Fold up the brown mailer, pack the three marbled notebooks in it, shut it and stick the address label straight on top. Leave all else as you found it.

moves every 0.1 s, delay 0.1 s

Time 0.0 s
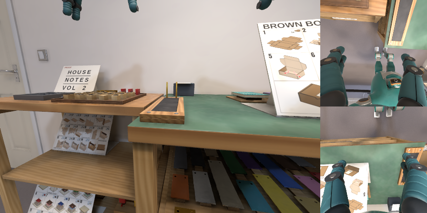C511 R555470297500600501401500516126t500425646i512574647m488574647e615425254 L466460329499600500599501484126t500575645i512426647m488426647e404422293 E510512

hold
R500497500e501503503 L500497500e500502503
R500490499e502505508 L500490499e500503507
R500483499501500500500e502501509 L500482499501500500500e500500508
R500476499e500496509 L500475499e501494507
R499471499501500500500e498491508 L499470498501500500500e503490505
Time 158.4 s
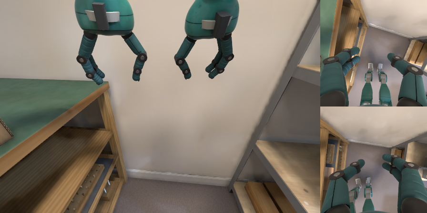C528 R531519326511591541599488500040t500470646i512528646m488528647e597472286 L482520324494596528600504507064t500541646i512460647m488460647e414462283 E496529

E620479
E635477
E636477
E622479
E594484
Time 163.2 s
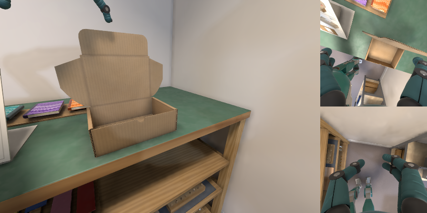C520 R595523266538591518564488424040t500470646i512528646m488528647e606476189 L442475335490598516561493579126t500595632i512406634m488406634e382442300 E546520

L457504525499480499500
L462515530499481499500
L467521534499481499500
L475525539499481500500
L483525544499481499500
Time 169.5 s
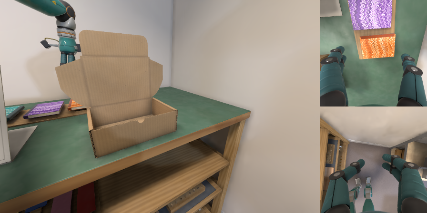C520 R595523266538591518564488424040t500470646i512528646m488528647e606476189 L403516388491599496461500592126t500576645i512426647m488426647e395448317 E546520

L501514506500497500500t500514491i500486491m500486491
L501518507500496500500t500519486i500481487m500481487
L502519508500496500500t500514490
L502518508500496500500t500507494
L502518507500496500500m500497498
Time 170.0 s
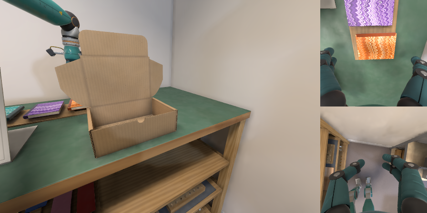C520 R595523266538591518564488424040t500470646i512528646m488528647e606476189 L404525392491599495455500590126t500594633i512407634m488407634e399453322 E546520

L501518507500497500500t500501499
L501516507500497500500
L501510504
hold
L500500500
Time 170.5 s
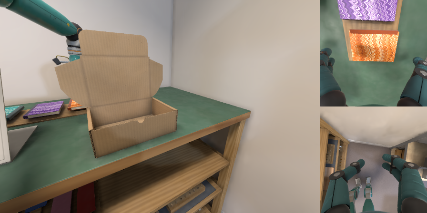C520 R595523266538591518564488424040t500470646i512528646m488528647e606476189 L405532394491599495452500588126t500595632i512406633m488406634e402456325 E546520

hold
L500503500
L500519501500499500500
L500535502500498500500
L500538502500498500500
L500529501
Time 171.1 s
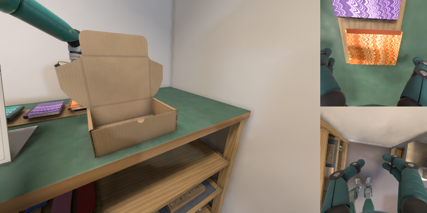C520 R595523266538591518564488424040t500470646i512528646m488528647e606476189 L405541395491599495450500587126t500595632i512406633m488406634e404462327 E546520

L500516500
hold
hold
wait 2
Lt500496503i500505503m500504503
Lt500489509i500512509m500512509
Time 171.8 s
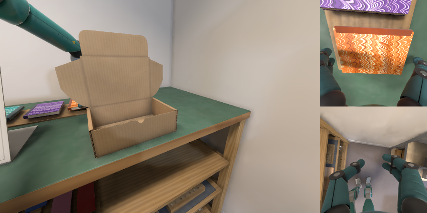C520 R595523266538591518564488424040t500470646i512528646m488528647e606476189 L405547395491599495450500587126t500595632i512406633m488406634e405463328 E546520

Lt500489509i500512509m500511508
Lt500488508i500513508m500511507
Li500508505m500508505
Lt500494503i500502501m500502501
Lt500493503i500507503m500507503
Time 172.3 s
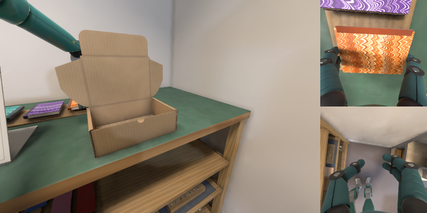C520 R595523266538591518564488424040t500470646i512528646m488528647e606476189 L405547395492599495450500587126t500581642i512420643m488419643e405463328 E546520

Lt500485505i500515505m500514505
Lt500478507i500521507m500521507
hold
Lt500478508
Lm500518507
Lm500518506
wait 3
L500486500
L500471500
L502460499
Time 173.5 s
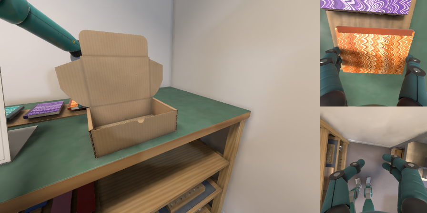C520 R595523266538591518564488424040t500470646i512528646m488528647e606476189 L405543395491599495450500587126t500581642i512420643m488420643e403460327 E546520

L506456497500501500500
L509452496500506500500
L511448495500511500500
L512447493501513499500
L513447492501514498500
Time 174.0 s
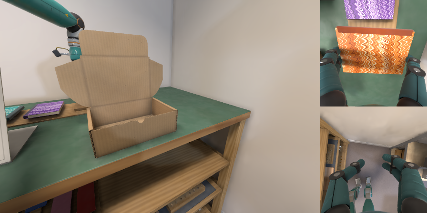C520 R595523266538591518564488424040t500470646i512528646m488528647e606476189 L409518393491600496460500591126t500582642i512421643m488420643e399451321 E546520

L514447492502514498500
L515448490502514497500
L517451483503514496500
L520455476503514496500t500476508i500518506m500516506
L523461469504514496500
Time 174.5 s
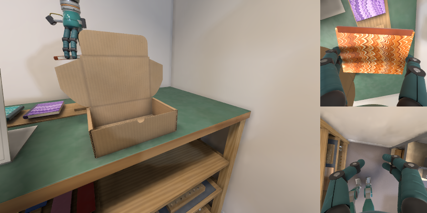C520 R595523266538591518564488424040t500470646i512528646m488528647e606476189 L418488385497600504487496599126t500581642i512421643m488420643e393444314 E546520

L524467463504514496500e482495480
L524473458504513496500
L524477455504513496500
L521482452504514496500
L519486450504514496500
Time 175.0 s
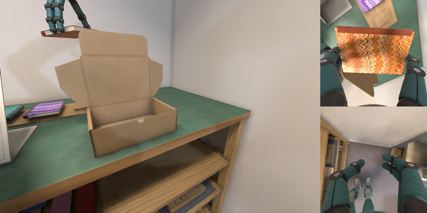C520 R595523266538591518564488424040t500470646i512528646m488528647e606476189 L431474363506599513512487598126t500581642i512420643m488420643e383442301 E546520

L519490448504513497500
L521492448504513497500e485505478
L526494452504514498500e491506488
L533496457504514499500e498504500
L541501465503513500500
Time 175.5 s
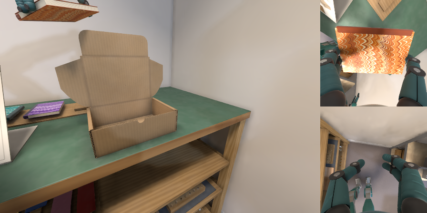C520 R595523266538591518564488424040t500470646i512528646m488528647e606476189 L444470337513597520536477590126t500581642i512420643m488420643e377444292 E546520

L547506473502513500500
L547517483501514502500
L542529490501514504500
L532540499500513506500
L524547505498513509500
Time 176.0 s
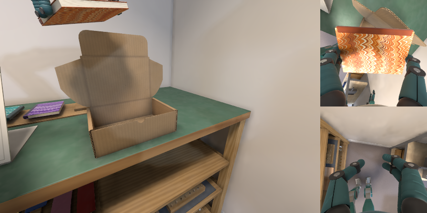C520 R595523266538591518564488424040t500470646i512528646m488528647e606476189 L465479328513597521556476579126t500581642i512420643m488420643e387442307 E546520

L519551508497514511500
L517552510496514511500
L516552510496514510500
L516552510496514509500
L514552509498514507500
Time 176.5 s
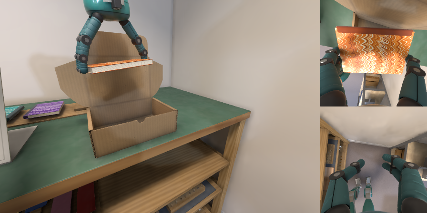C520 R595523266538591518564488424040t500470646i512528646m488528647e606476189 L474507333498599512577494563126t500581642i512420643m488420643e403448323 E546520

L512552509499513504500e521516518
L507553508499508502500
L503553507
L500554505
L498551505
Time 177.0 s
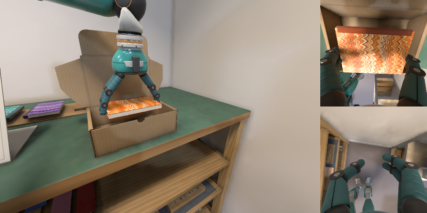C520 R595523266538591518564488424040t500470646i512528646m488528647e606476189 L478536337493599510586501550126t500581642i512420643m488420643e411458330 E546520

L498537503
L499521500
L500507499
hold
L500499500
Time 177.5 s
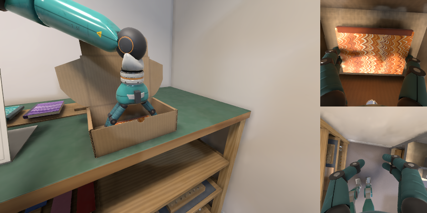C520 R595523266538591518564488424040t500470646i512528646m488528647e606476189 L478550338493599511586500551126t500581642i512420643m488420643e413463332 E546520

hold
L500500500t500483506i500514505m500512505
L500501500t500494503i500505502m500504502
L500503500t500501500i500499500m500499500
Lt500502499i500498499m500498499
L501497500t500503498i500497498m500497498
L501477498t500503497i500496497m500496497
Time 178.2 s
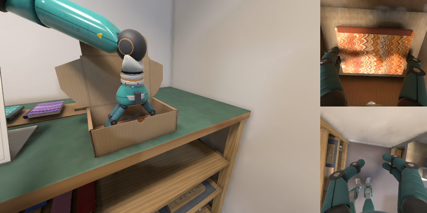C520 R595523266538591518564488424040t500470646i512528646m488528647e606476189 L478551338493599511586501551126t500584641i512418642m488417642e413463332 E546520

L502456496t500512491i500488492m500488492
L500446494t500510492m500490493
L497445492500499500500
L490446491500494500500
L485449490500489500500
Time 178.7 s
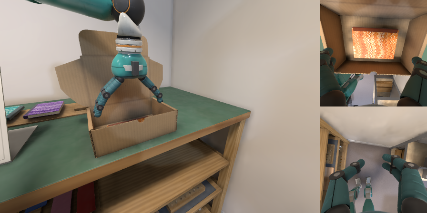C520 R595523266538591518564488424040t500470646i512528646m488528647e606476189 L477527335494599511585500552126t500594632i512406634m488407634e407452327 E546520

L480450489500487500500
L476452489499486500500
L473453489499486499500
L472454490500486499500
L470455493500487500500
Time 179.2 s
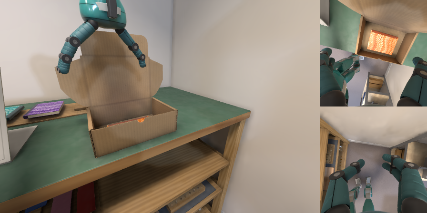C520 R595523266538591518564488424040t500470646i512528646m488528647e606476189 L465500329493599510570498571126t500595632i512406634m488406634e394443314 E546520

L468456497499487500500e478495476
L465458503499486499500e479500477
L463461509500486499500
L461466516500486499500
L460471522500486499500e488494479
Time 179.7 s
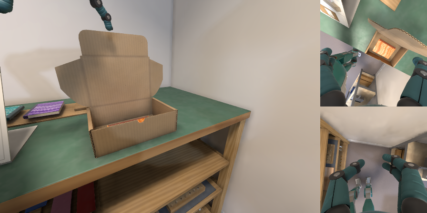C520 R595523266538591518564488424040t500470646i512528646m488528647e606476189 L444476332493600507547497588126t500595632i512406634m488406634e383442301 E546520

L459480529499487500500e492487478
L459488534500487500500e496483480
L460495538500486500500e499488488
L461500539501486500500e501495498
L461507540500487501500
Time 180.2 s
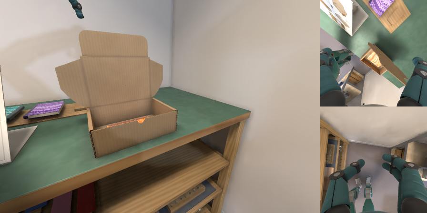C520 R595524266538591518564488424040t500470646i512528646m488528647e606476189 L422470349493600504523498597126t500595632i512406634m488406634e380437294 E546520

L460511537500487501500
L458517532500486501500
L457522526500486501500
L458529520500487501500
L460535516501487501500
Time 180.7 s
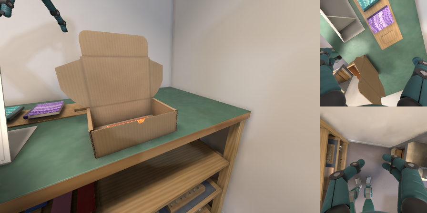C520 R595524266538591518564488424040t500470646i512528646m488528647e606476189 L402478364492600500501500600126t500595632i512406634m488406634e381437295 E546520

L465541513501486501500e498505500
L471546511500486501500e500507504
L478550511499487501500e502507509
L482551510500486501500e503506511
L485552510500486501500e505507514
